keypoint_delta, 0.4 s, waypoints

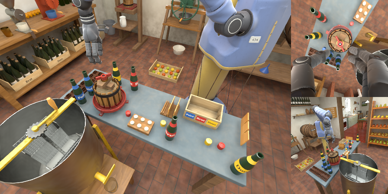R -250 430 669, 1 100 0, -4 0 -100, 56, tips 0 -40 176, 15 39 178, -15 39 178. Base. Camera 824, 1 75 66, 100 -1 0

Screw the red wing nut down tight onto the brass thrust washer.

done
